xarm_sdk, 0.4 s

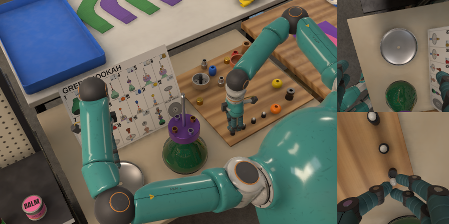R 375 -46 66, 0 0 -100, -93 37 0, 0, tips 0 -9 145, 12 12 147, -12 3 145. L 453 404 274, 1 0 -100, 93 -36 1, 126, tips 0 75 145, 12 -74 147, -12 -74 147. Base. Camera -228 661 1231, 53 -37 -76, -63 -78 -5
right.set_servo_cartesian([375.0, -45.9, 66.0, -179.9, 0.2, -111.7])
right.set_gripper_position(0)
right.move_thumb(0.0, -9.3, 144.5)
right.move_index(11.5, 12.3, 146.7)
right.move_middle(-11.5, 3.0, 144.9)
left.set_servo_cartesian([452.7, 404.3, 273.6, 179.7, -0.2, 69.0])
left.set_gripper_position(850)
left.move_thumb(0.0, 75.1, 145.4)
left.move_index(11.5, -74.0, 146.6)
left.move_middle(-11.5, -74.0, 146.6)
base.move(0.0, 0.0, 0.0)

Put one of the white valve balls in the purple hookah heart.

right.set_servo_cartesian([374.9, -45.9, 81.0, -179.9, 0.1, -111.7])
right.move_thumb(0.0, -6.3, 143.6)
right.move_index(11.5, 7.2, 144.5)
right.move_middle(-11.5, 3.3, 144.9)
left.set_servo_cartesian([452.7, 404.3, 273.5, 179.7, -0.2, 69.0])
base.move(0.0, 0.1, 0.0)
